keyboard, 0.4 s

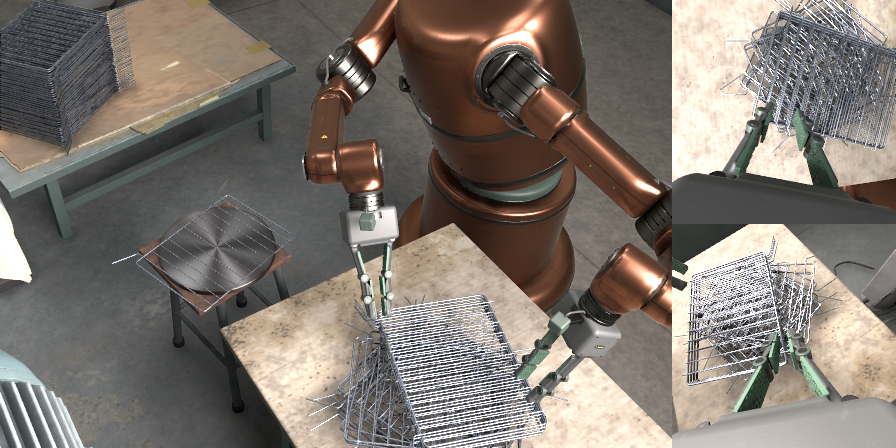R 115 1123 904, 15 77 -62, -97 -1 -24, 15. L 370 1118 747, -37 92 -10, -23 1 97, 37. Camera 1785, 2 71 70, 100 -3 0

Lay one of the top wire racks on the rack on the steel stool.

R> d6 f23 i4 j1 L> a2 f21 w5 k1 e1 j2
